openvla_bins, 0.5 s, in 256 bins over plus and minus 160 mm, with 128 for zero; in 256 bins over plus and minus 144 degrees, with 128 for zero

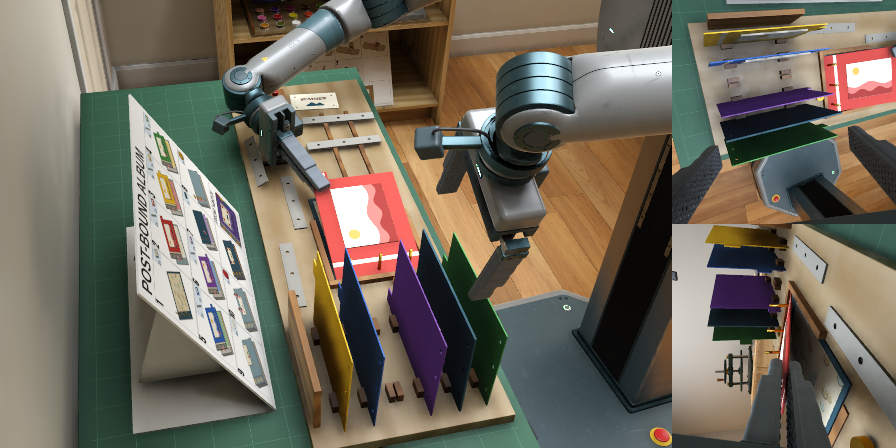R -26 -64 1362, 56 71 -43, -8 56 82, 6. L 149 14 928, -11 47 88, -21 -87 44, 128. Base. Camera 924, 3 -75 -66

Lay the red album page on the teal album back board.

125 128 138 131 124 132 39 128 128 128 128 128 128 255 128 128 128
